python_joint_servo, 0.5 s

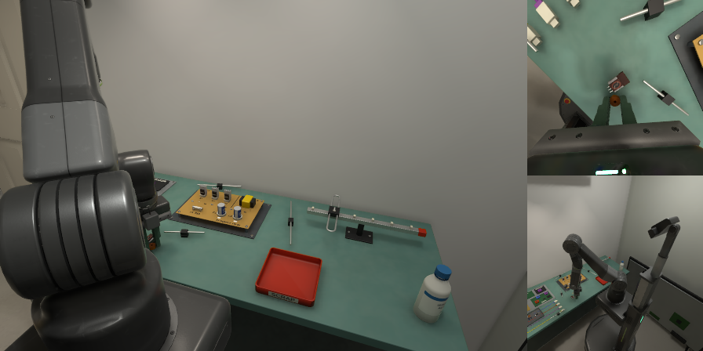R joints -43 58 114 0 8 -17, 356 185 18, 0 0 -100, 86 -51 0, 18. Torso joints 453. Base. Camera -127 -263 549, 84 26 -47, 30 -95 3
arm.servo_j([-0.746, 1.017, 1.981, 0.004, 0.141, -0.290])
arm.gripper.move(0.018)
torso.move(0.453)
base.move(0.000, 0.000, 0.000)

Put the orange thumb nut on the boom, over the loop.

arm.servo_j([-0.662, 0.807, 2.017, 0.004, 0.315, -0.541])
arm.gripper.move(0.012)
